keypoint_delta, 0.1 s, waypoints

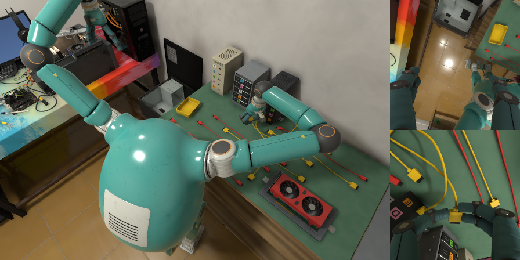R 241 850 713, -4 99 14, -95 1 -31, 15, tips 0 -18 129, 12 12 128, -12 17 131. L -401 502 867, 0 100 0, 91 0 -41, 126, tips 0 75 145, 12 -74 147, -12 -74 147. Base. Camera 1722, -3 79 62, 100 4 0

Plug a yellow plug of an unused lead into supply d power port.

R504498503501500488527499514t500507496i500498499m500488495 L500500500499499500499499500 B500500500
